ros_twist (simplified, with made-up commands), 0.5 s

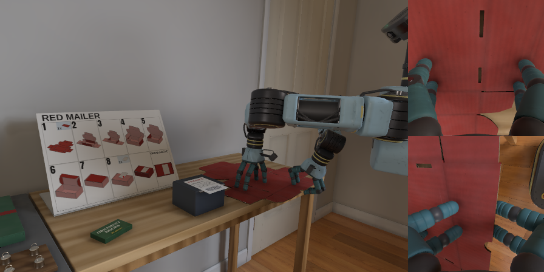R 343 -20 -8, 42 -3 -91, -90 6 -42, 38, tips 19 -28 113, 19 26 112, -19 26 112, -19 -26 112. L 483 108 16, 1 4 -100, 6 100 4, 112, tips 18 65 131, 19 -67 130, -19 -67 131, -19 66 131. Base. Camera 11 989 361, 62 -77 -18, -78 -63 4

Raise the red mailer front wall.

right_twist: {linear: {x: 0.050, y: -0.005, z: 0.087}, angular: {x: 0.00, y: 0.00, z: 0.00}}
right_gripper: {position: 0.039}
right_thumb: {thumb_x: 0.000, thumb_y: 0.000, thumb_z: 0.000}
right_index: {index_x: 0.000, index_y: 0.000, index_z: 0.000}
right_middle: {middle_x: 0.000, middle_y: 0.000, middle_z: 0.000}
right_ring: {ring_x: 0.000, ring_y: 0.000, ring_z: 0.000}
left_twist: {linear: {x: 0.001, y: 0.000, z: 0.000}, angular: {x: 0.00, y: 0.01, z: 0.00}}
left_gripper: {position: 0.102}
left_thumb: {thumb_x: 0.000, thumb_y: 0.000, thumb_z: 0.000}
left_index: {index_x: 0.000, index_y: 0.003, index_z: 0.001}
left_middle: {middle_x: 0.000, middle_y: 0.003, middle_z: -0.001}
left_ring: {ring_x: 0.000, ring_y: 0.000, ring_z: 0.000}
cmd_vel: {linear: {x: 0.000, y: 0.000}, angular: {z: 0.000}}
